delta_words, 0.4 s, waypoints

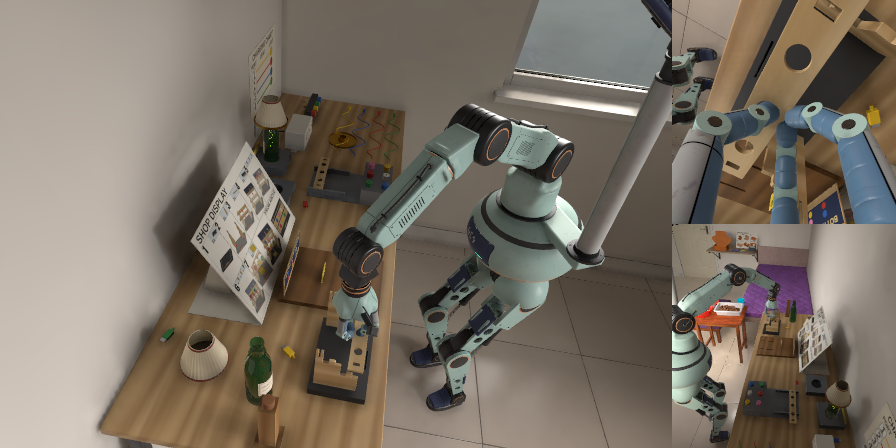R 115 859 614, 8 100 -1, -98 8 16, 3, tips 0 -12 147, 6 6 144, -5 6 145. Base. Camera 971, 6 66 75, 100 -9 0

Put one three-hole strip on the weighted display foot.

R left 13 down 9 near 6 tipaway 0 close 3t500516491i487491491m514489489 B500500500
